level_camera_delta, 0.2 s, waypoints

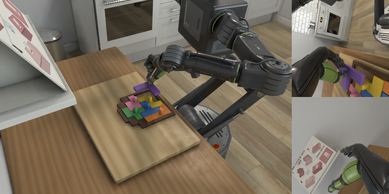R -107 308 955, -29 -6 -95, -96 4 29, 96, tips 15 -12 123, 21 106 124, 4 106 125, -13 107 122, -28 104 102. L 27 621 818, -47 88 7, -10 3 -99, 8, tips 15 -34 125, 24 -56 125, 6 -59 126, -10 -37 63, -21 -40 55. Camera 719, 1 66 75, 100 -1 0

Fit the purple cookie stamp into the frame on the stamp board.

R500500500 L499510500500500500492t501491497i500503499m500506497r500500500l500500500
